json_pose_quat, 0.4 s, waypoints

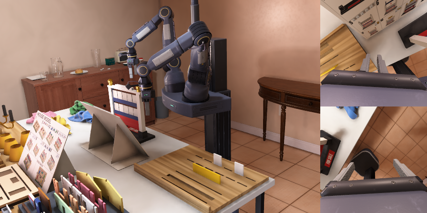R 269 -411 297, 0 0 -100, -52 -85 0, 110. L 406 292 237, 0 -1 -100, -31 -95 1, 19. Base. Camera 865 1778 737, -32 -90 -29, -93 35 -7
{"right": {"position": [0.269, -0.411, 0.297], "rotation": [0.000, 0.962, -0.273, 0.000], "gripper": 0.110}, "left": {"position": [0.406, 0.292, 0.237], "rotation": [0.003, 0.987, -0.159, 0.003], "gripper": 0.019}, "base": [0.000, 0.000, 0.000]}

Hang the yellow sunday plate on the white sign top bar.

{"right": {"rotation": [0.000, 0.962, -0.273, 0.001]}, "left": {"position": [0.380, 0.367, 0.212], "rotation": [0.002, 0.995, 0.098, 0.001]}}
